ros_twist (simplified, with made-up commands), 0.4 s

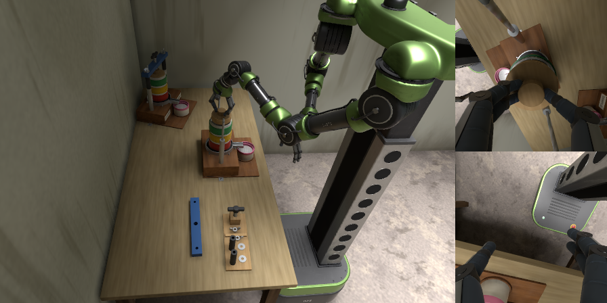R 121 -251 75, 0 0 -100, -38 93 0, 115, tips 0 -67 145, 12 65 147, -12 65 147. L 477 -298 302, -1 3 -100, 89 -46 -2, 31, tips 0 26 145, 12 -22 147, -12 -22 146. Base. Camera 612 874 1135, -11 -73 -68, -99 10 6

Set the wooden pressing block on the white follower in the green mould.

right_twist: {linear: {x: 0.000, y: 0.000, z: 0.000}, angular: {x: 0.00, y: 0.00, z: 0.00}}
right_gripper: {position: 0.115}
right_thumb: {thumb_x: 0.000, thumb_y: 0.000, thumb_z: 0.000}
right_index: {index_x: 0.000, index_y: 0.000, index_z: 0.000}
right_middle: {middle_x: 0.000, middle_y: 0.000, middle_z: 0.000}
left_twist: {linear: {x: -0.001, y: 0.001, z: -0.046}, angular: {x: 0.00, y: 0.00, z: 0.00}}
left_gripper: {position: 0.016}
left_thumb: {thumb_x: 0.000, thumb_y: 0.000, thumb_z: 0.000}
left_index: {index_x: 0.000, index_y: 0.004, index_z: -0.002}
left_middle: {middle_x: 0.000, middle_y: 0.000, middle_z: 0.000}
cmd_vel: {linear: {x: 0.000, y: 0.000}, angular: {z: 0.000}}
